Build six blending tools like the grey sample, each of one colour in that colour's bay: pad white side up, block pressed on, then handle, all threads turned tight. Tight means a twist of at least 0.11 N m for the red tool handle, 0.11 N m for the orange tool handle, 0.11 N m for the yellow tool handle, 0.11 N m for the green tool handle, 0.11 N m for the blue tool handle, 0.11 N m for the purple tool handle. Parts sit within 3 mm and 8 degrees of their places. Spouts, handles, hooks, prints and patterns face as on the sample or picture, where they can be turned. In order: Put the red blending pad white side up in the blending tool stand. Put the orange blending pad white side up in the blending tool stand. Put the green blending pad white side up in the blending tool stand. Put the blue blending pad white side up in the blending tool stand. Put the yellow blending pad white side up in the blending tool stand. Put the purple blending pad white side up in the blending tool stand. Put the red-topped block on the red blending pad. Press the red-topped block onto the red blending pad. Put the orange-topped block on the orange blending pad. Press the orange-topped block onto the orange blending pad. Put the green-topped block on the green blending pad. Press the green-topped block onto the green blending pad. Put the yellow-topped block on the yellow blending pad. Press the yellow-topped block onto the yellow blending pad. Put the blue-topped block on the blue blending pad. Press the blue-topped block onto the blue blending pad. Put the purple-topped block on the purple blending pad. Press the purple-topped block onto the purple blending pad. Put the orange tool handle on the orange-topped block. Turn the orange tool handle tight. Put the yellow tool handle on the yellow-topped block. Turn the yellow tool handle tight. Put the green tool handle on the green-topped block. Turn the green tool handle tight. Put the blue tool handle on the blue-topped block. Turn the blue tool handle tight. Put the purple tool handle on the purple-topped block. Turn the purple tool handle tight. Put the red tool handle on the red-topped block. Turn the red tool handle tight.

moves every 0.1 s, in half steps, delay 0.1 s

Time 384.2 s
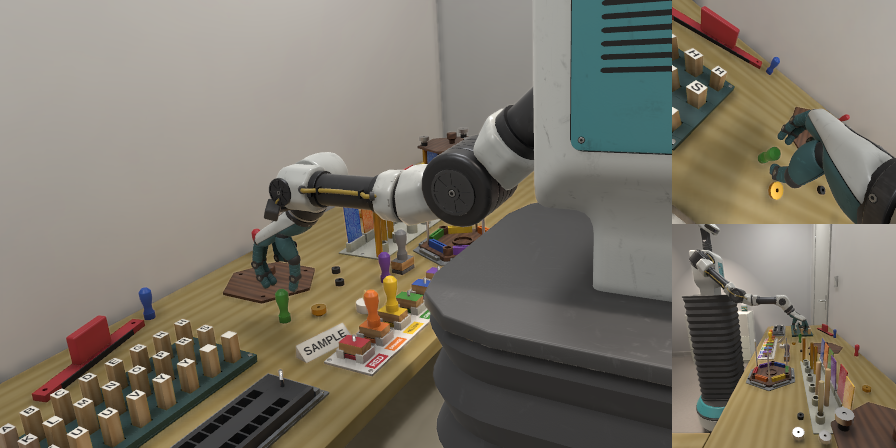C518 R463614532500600500420500560039t515520624i524574625m506574626r490540566l479539560e535555459

R501522498
R501518496
R501510496
hold
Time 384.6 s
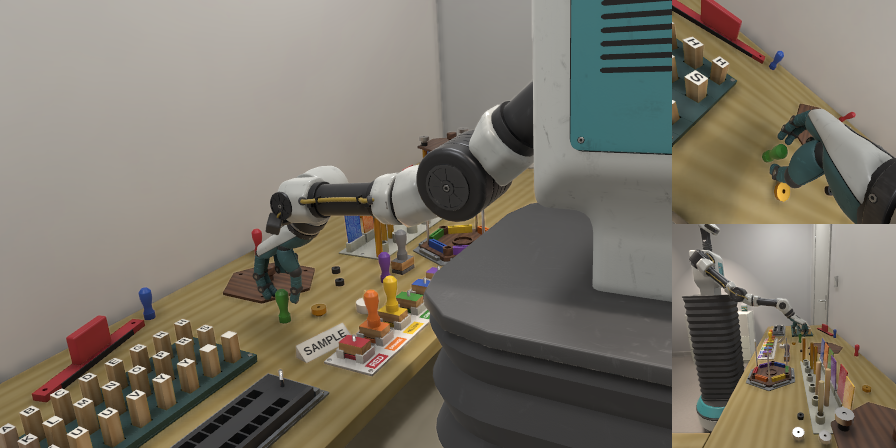C518 R463620532500600500420500560039t515520624i524574625m506574626r490540566l479539560e534553459

hold
hold
Rt500505500i500496500m500494500
hold
Rt500505500i500496500m500494500
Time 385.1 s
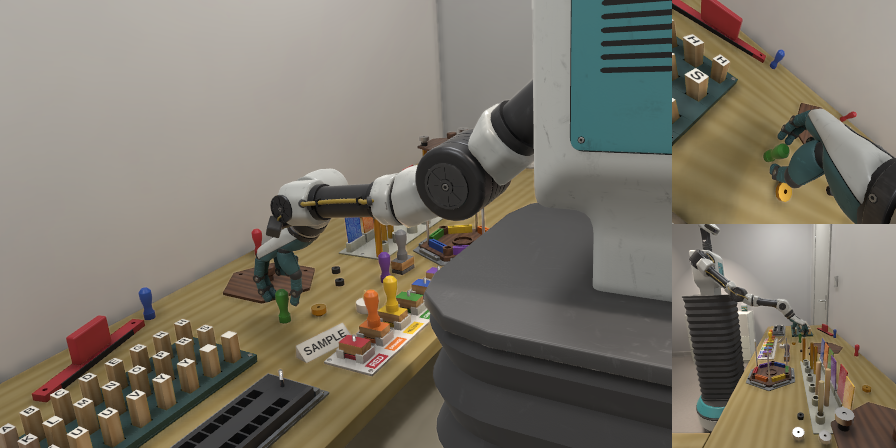C518 R463621532500600500420500560034t515522624i524572625m506571626r490540566l479539560e534553459

Rt500504500i500496500m500494500
Rt500504500i500496500m500494500
Rt500504500i500496500m500494500
Rt500505500i500496501m500494500
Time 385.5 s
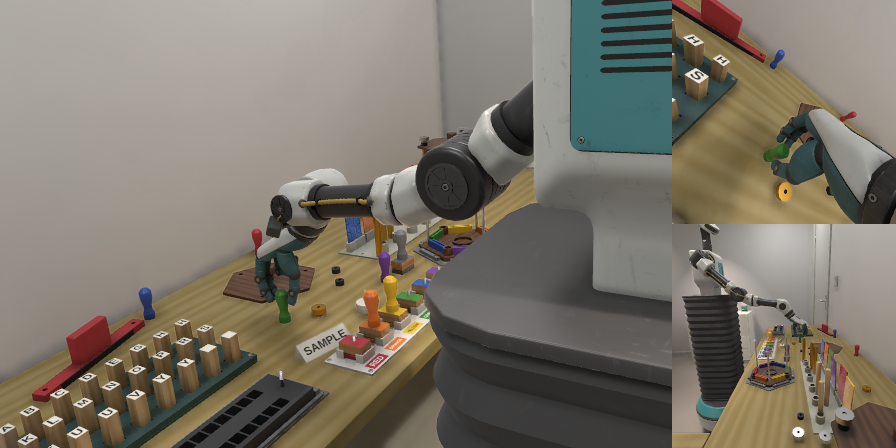C518 R463621532500600500420500560024t515527624i524568625m506564626r490540566l479539560e534553459

Rt500505500i500496500m500494499
Rt500499500i500495500m500499499
Ri500494500
Rt500500499i500495500
